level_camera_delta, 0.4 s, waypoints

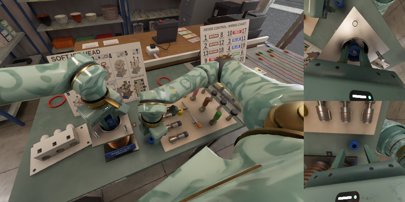R 0 457 202, 0 100 0, 60 0 -80, 57. L -148 368 209, 0 100 0, -63 0 -78, 29. Base. Camera 517, 0 76 65, 100 0 0

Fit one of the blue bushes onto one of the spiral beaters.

L501500499500500500515 B500500500
